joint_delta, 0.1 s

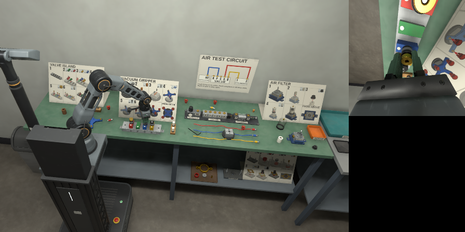R joints 51 26 111 0 43 -165, 325 -333 102, 0 0 -100, 92 39 0, 24. Torso joints 532. Base. Camera -922 -566 1323, 73 2 -68, 8 -100 5

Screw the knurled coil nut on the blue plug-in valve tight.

R500500500500500562490 B500500500
